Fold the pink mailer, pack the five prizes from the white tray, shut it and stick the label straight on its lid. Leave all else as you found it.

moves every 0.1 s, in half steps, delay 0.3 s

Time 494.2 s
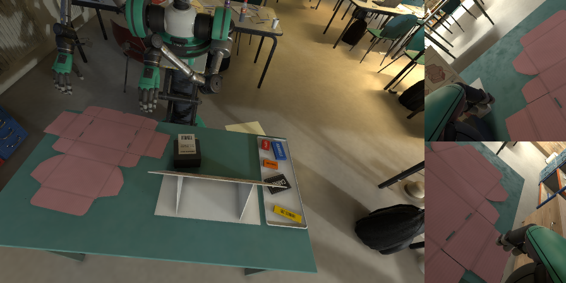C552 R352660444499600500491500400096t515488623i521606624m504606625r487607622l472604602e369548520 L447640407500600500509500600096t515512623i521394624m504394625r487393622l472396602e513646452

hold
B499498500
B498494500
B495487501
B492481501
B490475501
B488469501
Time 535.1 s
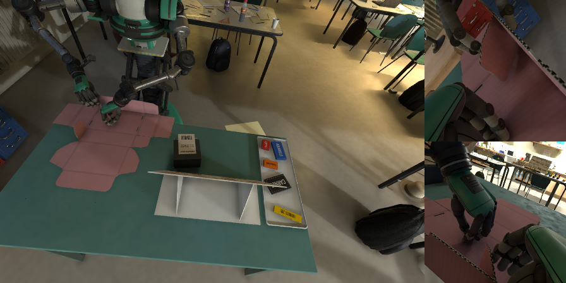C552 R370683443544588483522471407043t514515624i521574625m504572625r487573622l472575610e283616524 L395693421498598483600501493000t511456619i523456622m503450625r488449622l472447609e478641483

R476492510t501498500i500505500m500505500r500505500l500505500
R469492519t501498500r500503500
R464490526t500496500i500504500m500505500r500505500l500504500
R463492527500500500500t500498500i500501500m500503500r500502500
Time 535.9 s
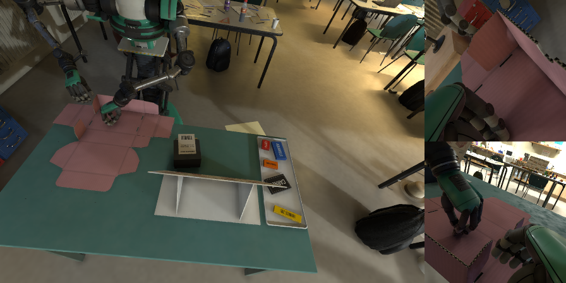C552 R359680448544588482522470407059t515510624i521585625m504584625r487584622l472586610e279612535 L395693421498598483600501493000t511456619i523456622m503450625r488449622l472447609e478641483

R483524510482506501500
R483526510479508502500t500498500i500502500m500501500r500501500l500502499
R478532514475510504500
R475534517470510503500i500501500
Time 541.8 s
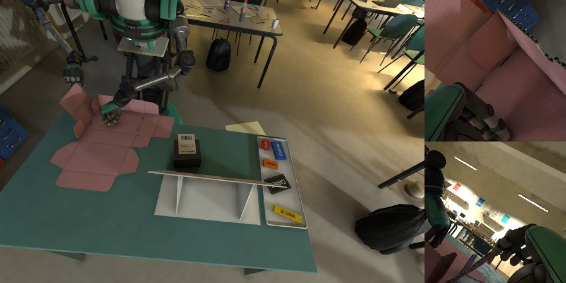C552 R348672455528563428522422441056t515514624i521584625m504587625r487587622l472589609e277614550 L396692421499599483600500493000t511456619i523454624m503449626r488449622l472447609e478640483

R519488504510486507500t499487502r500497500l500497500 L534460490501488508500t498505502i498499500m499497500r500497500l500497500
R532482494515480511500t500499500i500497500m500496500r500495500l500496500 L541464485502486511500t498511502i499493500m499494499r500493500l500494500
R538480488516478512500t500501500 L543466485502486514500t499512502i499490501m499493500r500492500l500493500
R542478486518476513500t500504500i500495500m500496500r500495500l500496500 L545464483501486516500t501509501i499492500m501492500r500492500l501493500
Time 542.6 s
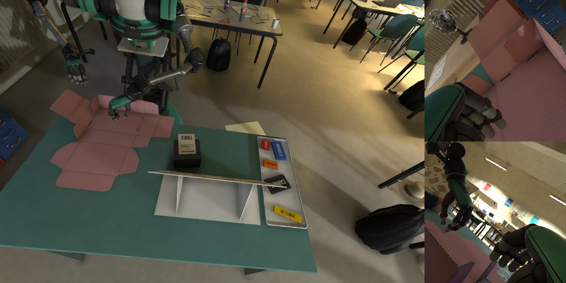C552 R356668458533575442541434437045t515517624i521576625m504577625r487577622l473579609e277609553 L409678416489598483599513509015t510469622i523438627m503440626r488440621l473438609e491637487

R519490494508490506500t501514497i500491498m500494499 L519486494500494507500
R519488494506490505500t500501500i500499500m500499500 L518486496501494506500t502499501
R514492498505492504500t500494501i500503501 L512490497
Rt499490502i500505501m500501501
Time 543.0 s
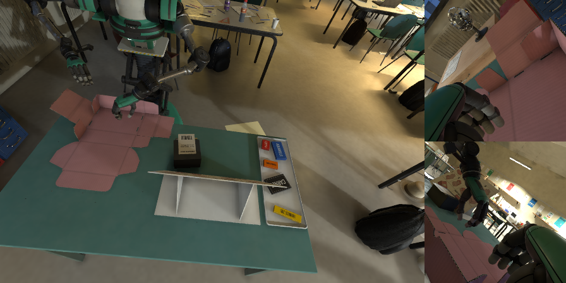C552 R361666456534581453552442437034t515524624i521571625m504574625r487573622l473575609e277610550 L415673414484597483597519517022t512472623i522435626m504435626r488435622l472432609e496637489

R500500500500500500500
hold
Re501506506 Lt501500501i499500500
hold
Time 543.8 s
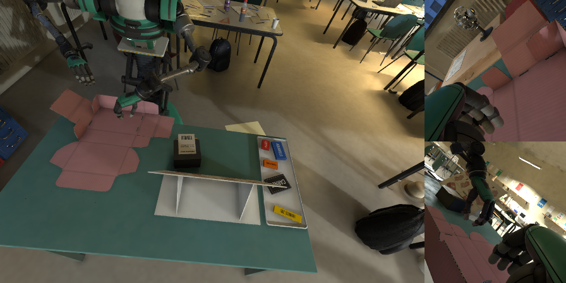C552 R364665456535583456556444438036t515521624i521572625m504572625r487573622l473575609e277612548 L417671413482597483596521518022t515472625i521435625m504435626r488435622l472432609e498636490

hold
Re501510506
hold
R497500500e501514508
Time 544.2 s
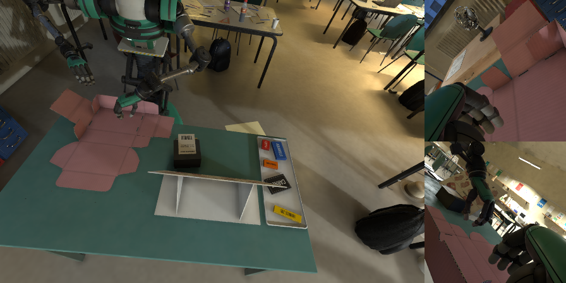C552 R364665456535583456555444438036t515521624i521572625m504572625r487573622l473575609e277614549 L417671413483597483596521518021t515471624i521435625m504435626r488435622l472432609e498636490

Re500514510
hold
Re501514508
Re503520510
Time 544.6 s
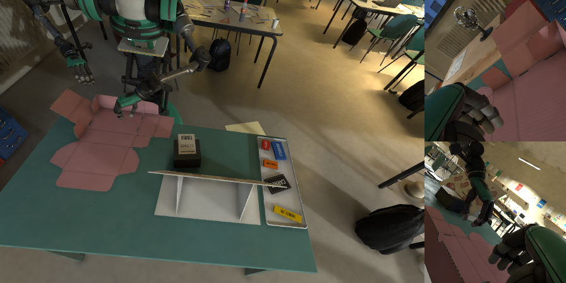C552 R363664456535583456556444438036t515521624i521572625m504572625r487573622l473575609e277616550 L417671413482597483596521518021t515471624i521435625m504435626r488435622l472432609e498636490

Re505524511
R500500500e506528512
Re506528512
Re508528513
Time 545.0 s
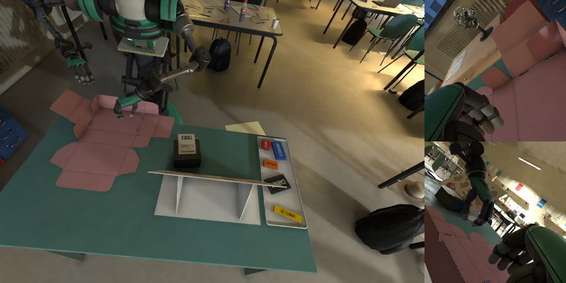C552 R364664456535583456556444438036t515521624i521572625m504572625r487573622l473575609e278619552 L417671413483597483596521518021t515471624i521435625m504435626r488435622l472432609e498636490

Re511536515
R508494496503496502500t500503500i500499500m500499500r500497500l500497500e508530499 L511496495497496508500t500502500i500498500m500498500r500497500l500498500
R523490492510488507500t501508499i500497500m500498500e505518466 L530494490493492520500
R535480486515482511500t500505500i500495500m500495500r500496500l500496500 L547490483490488530500t500504500i500496500m500496500r500496500l500496500
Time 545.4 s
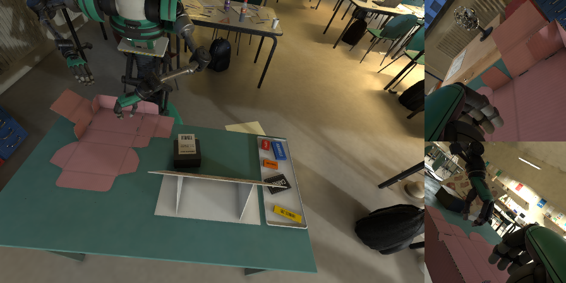C552 R364664456535583456556444438036t515521624i521572625m504572625r487573622l473575609e279624554 L417671413483597483596521518021t515471624i521435625m504435626r488435622l472432609e498636490

R543478485516478512500t500505499i500497499m500498499l500497500 L556490481490486535500
R543482485515474513500t499499500i500499500m500499500l500499500 L557488480489486536500t500503500i500497500m501497500r500497500l500497500
R539494481509472519500t499500500m500499500r500497500l500496500 L556488481489486536500t500503500i500497500m501497500r500497500l500497500
R533504475504472522500t501508498i500496499m500497499r500495500l500495500 L554490480489486536500t500504500i500497500m500497500r500497500l500497500e511528540
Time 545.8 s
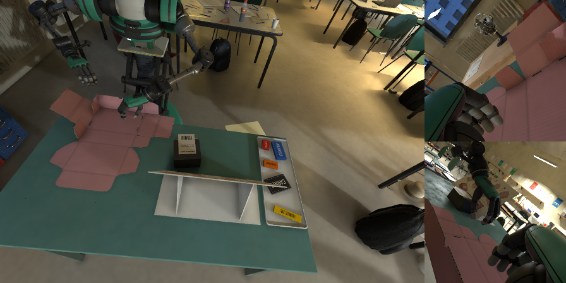C552 R369662454534588466564452440027t515527624i521569625m504569625r487569622l472571609e281630549 L423669411469592477590536523027t515474624i521432625m503432626r488431622l472429609e502639495

R532508474502474524500t500502500i500497500m500497500l500497500 L554490480489486536500t500504500i500496500m500496500r500496500l500496500
R532508474502474524500t500502500i500496500m500496500r500494500l500495500 L555490478489484536500
R532510474502472524500t500500502i500498501m500496501 L553494482489486536500t500504500i500496500m500496500r500496500l500496500
R534510473502472524500t500502501i500496500m500496500r500495500l500495500 L547502480489488532500
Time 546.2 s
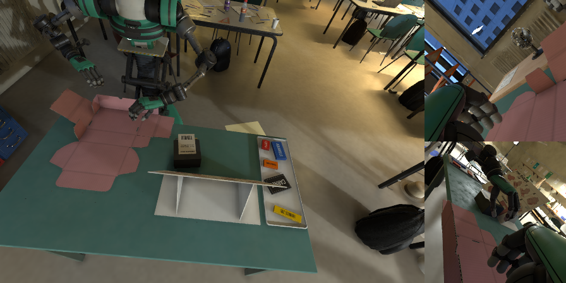C552 R376662450527594478581466452020t515531623i521566625m504567625r487565622l472567609e288640534 L434666406450579465575560527035t515478624i521428626m504428626r488428622l472426609e506645504

R534510473502474524500t500503500i500496500m500495500l500496500 L534522478492490524500t500504500i500497500m500497500r500497500l500497500
R532510474501474523500t500505500i500495500m500495500r500494500l500495500 L520544475495494516500
R530510475501472523500t500505500i500496500m500495500r500494500l500494500 L506564475
R528518478500476520500t500504500i500495500m500495500r500494500l500494500 L499576474499498502500
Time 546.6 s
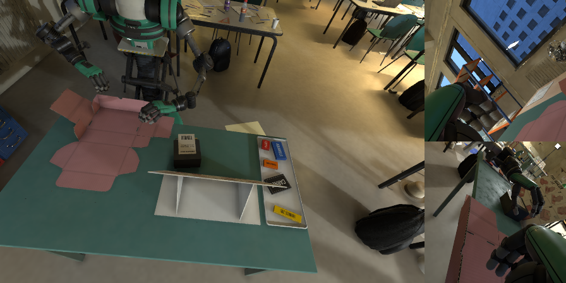C552 R383664445514598484593482469015t515532625i521562625m504562625r487559622l472562609e297643519 L444665401437562454556578528043t515482624i521424626m504424626r488423622l472421609e503652509

R522536484501482516500t500505500i500495500m500495500l501495500 L497580473
R513558489500490510500t500505500i500495500m500495500 L498568479
R505574496t500505500i500495500m500495500 L497536488
R502582501t500506498i500497499m500498499
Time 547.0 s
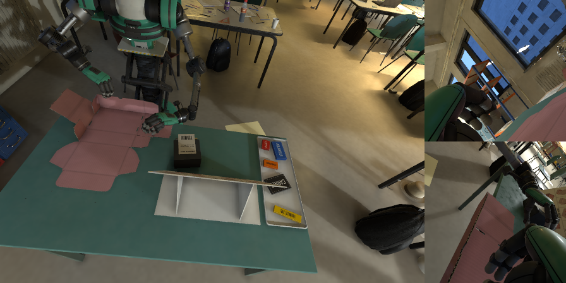C552 R389668440501599486599497487004t515537625i521557625m504556625r487552622l472555609e307642506 L446679396434558452551581528047t514484624i521422626m504422626r488422622l472420609e494657505

R499584502t501516494i499491497m500495498 L502500501
R500576500t502522490i499487495m501494497
R500558500t501512496i499492497m500497499
R500536500494500501500t501502500i499497499m501500500
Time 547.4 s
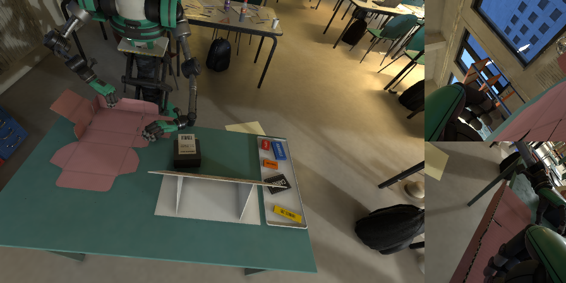C552 R390684439498599487599500490000t515542624i521553625m504551625r487551622l473553609e311646506 L445685393434558452551581528047t514484624i521422626m504422626r488422622l472420609e487657500

R500518503483500503500t500500499i499498499m499500500
R499514504475500504500m500499500
R498512503472500502500m500499500
R499510502476500502500i500499500 L498500499
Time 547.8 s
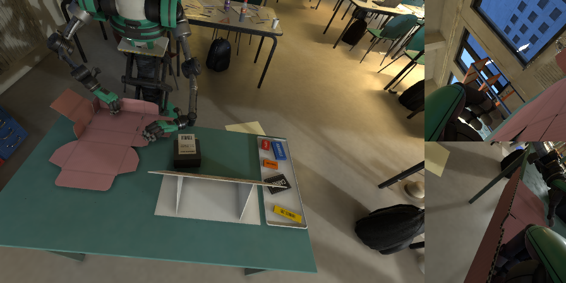C552 R390694439498599484599500490000t515543624i521552625m504550625r487551622l473553609e312650508 L445686393435558452551581528047t514484624i521422626m504422626r488422622l472420609e487657500

R496510499486500502500 Lt501500500e507496498
hold
hold
hold
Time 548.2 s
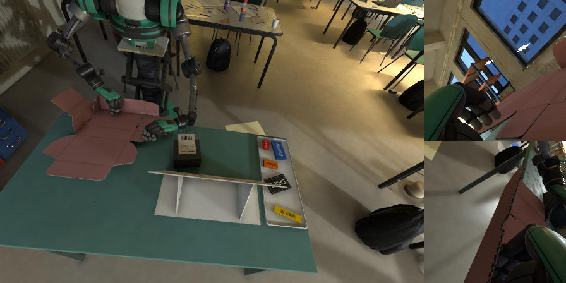C552 R390695440497594467599500490000t514541623i521550625m504549625r487551622l473553609e309651513 L445685394435558452551581528047t514484624i521422626m504422626r488422622l472420609e487657500

L481502491
R496508495503502502500 L463502486500496500500
R496500492516502499500t500503499 L453502480500494500500
R496490485527502497500i500501500 L457502481500494500500
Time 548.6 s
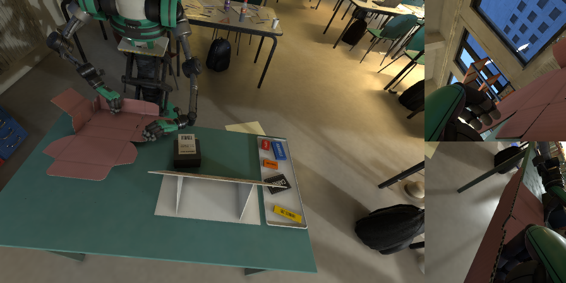C552 R390695440497594466600499490000t514541623i521550625m504549625r487551622l473553609e308652514 L445685393435559452552581528046t515484624i521422626m504422626r488422622l472420609e488656500

R504480468521502498500 L472500487
R511478451507502500500
R517482429489502502500i500499500
R521486414473500503500
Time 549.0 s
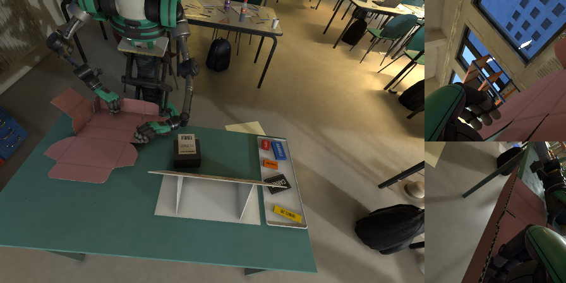C552 R390694438498597478599500489000t514542623i521552625m504549625r487551622l473553609e310651511 L436686390436559450551581530047t515484624i521422626m504422626r488422622l472420609e484657499

R519502427473500503500i500498499
R511518451480500503500t500503499
R505526476 Lt500499500
R502526494
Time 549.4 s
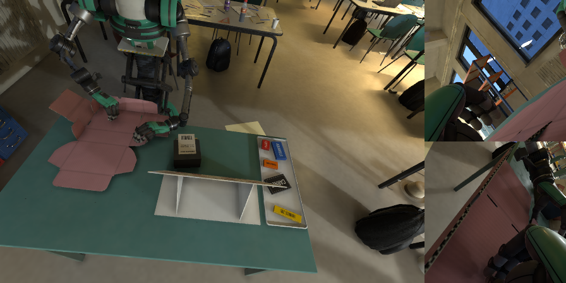C552 R393691422496595469599500489000t514542623i521552626m504549625r487551622l473553609e318649503 L436686389436558450550581530047t515485624i521422626m504422626r488422622l472420609e483657498

R497522500
hold
hold
hold
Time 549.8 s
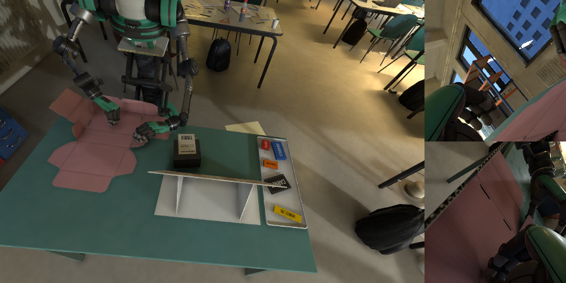C552 R395693418496593462599500489000t514541623i521549624m504549625r487551622l473553609e322649501 L436686390436558449550581530047t515485624i521422626m504422626r488422622l472420609e483657498

Rt500503499
Ri501502501 L501502496
L499502494t500498500
Ri501503501
hold
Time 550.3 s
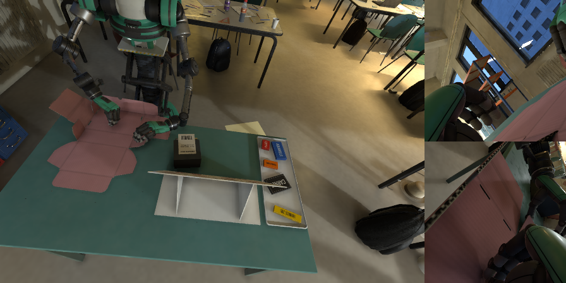C552 R395693418496593462599499489000t514541623i521549624m504549625r487551622l473553609e322650501 L436686390436558449550581530047t515485624i521422626m504422626r488422622l472420609e483657498

hold
R502522501t500503499 L486484495505508494500
R506522499 L473466493508514486500
R504520501t500503499 L463458493511516478500
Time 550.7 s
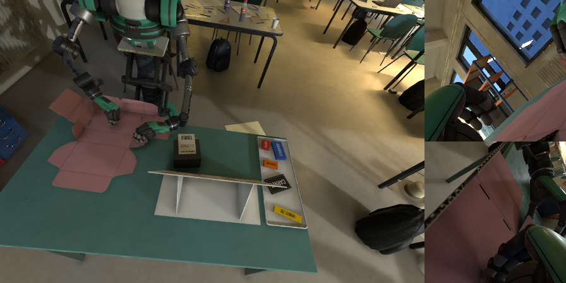C552 R395693417496593462599499489000t514541623i522549624m504549625r487551622l473553609e322650501 L436686389436558449550581530047t515484624i521422626m504422626r488422622l472420609e483657498

Ri501506503 L460466498514514473500
L451470499516508472500
Rt501504499 L442478498515504469500
L434488499515502466500e507458470
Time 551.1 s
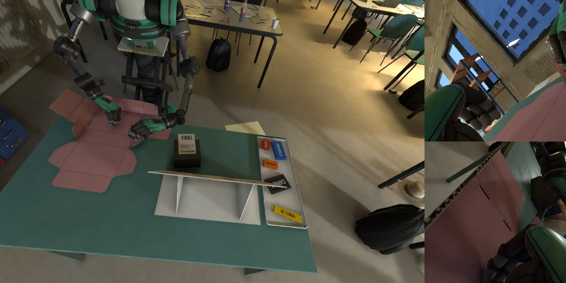C552 R396694417496593462599500488000t513539624i521547623m504549625r487551622l473553609e323650501 L431681389438566457560575529047t515484624i521422626m504422626r488422622l472420609e485653495

Rt501504499 L434498499515500466500t501498500e496456465
Rt501504498 L438512500513498472500e481466469
Ri502508503 L438522500511500478500e467476474
Rt501504498 L446534500508500486500
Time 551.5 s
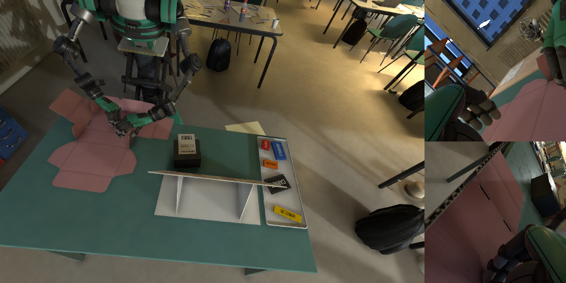C552 R396694417496593462599500488000t513539624i521546623m504549625r487551622l473553609e323650501 L420677390454583468576556534047t514484624i521422626m504422626r488422622l472420609e487645489

L453542500504500491500
Rt500503499 L468542499t502499500
L481536499
L493524500
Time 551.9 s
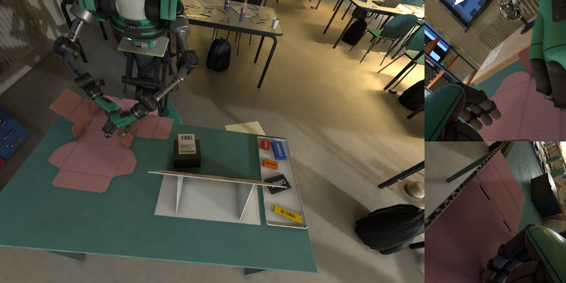C552 R396694417496593462599500488000t513539623i521546623m504549625r487551622l473553609e323650501 L408681390468591475584539538046t514484624i521422626m504422626r488422622l472420609e481640484

hold
hold
L500510497
Lt502501501
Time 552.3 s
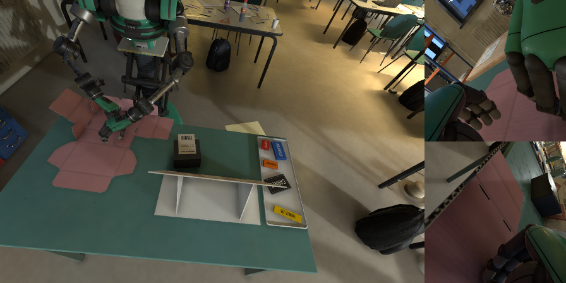C552 R396694417496593462599500488000t512538623i521546623m504549625r487551622l473553609e323650501 L404687391470592475585538538046t515483624i521422626m504422626r488422622l472420609e476641483

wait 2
R494520498 L522478496499500504500t502503500i500499500m500499499r500499500l500499500
R488522496 L546448494497500508500t502504500l500498500
R486522495 L559442494494502508500i500499500r500499500
L551464498495508504500t499499500i500501500r500502500l500502500
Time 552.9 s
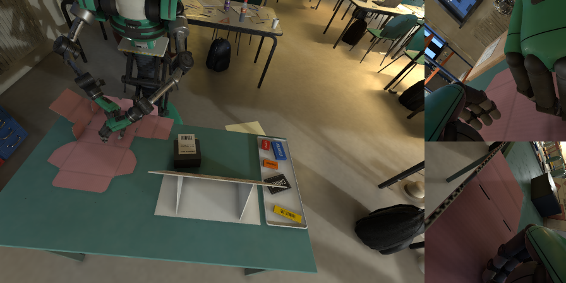C552 R396694417496592462599500488000t512538623i521546623m504549625r487551622l473553609e323650501 L404687391471592475585537538045t515483625i521422626m504422626r488422622l472420609e476641483

R491524496 L536486502498516493500t499493499i500503499m500501500r500502500
L522500504497522483500t499487498i500506499m500503500r500504500l500505500
L515508503498524476500t499496500i500503500m500504500
Rt501503499 L514508505499524474500t500496500i500502500m500501500r500505500l500505500
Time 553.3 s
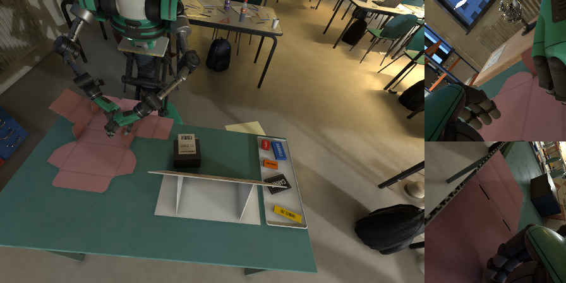C552 R395693417496593463599499489000t512539623i522547623m504549625r487551622l473553609e323650501 L414677391467590473584542535049t516486625i521422626m504421625r488421622l472419609e484640485

L515508506499524474500t501488498i500507500m500504500
L515510506499526474500t500498500i500504500r500504500l500503500
Ri501506502 L515510506498526476500t499501501i500503501m500504501r500503500l500503500
L514510508499524474500t499501501i500503500m500504500r500505500l500505500e491474486
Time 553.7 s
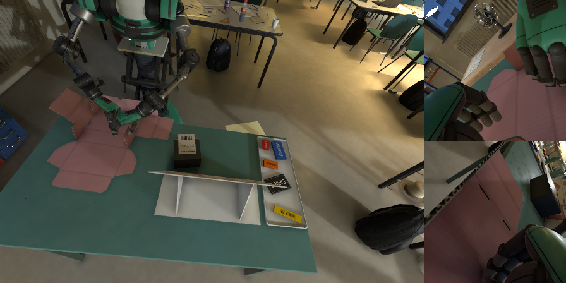C552 R395693417496593463599499489000t512539623i522548623m504549625r487551622l473553609e322650501 L418678392476594475594529519037t515478624i521426625m504425625r488426622l472424609e483636483

L514510508497524473500i500504500m500505500
L514508505498524476500t500499500i500501500m500502500
L508506503499516484500t501494499i500504500m500501500
Lt500499500i500501500m500502500
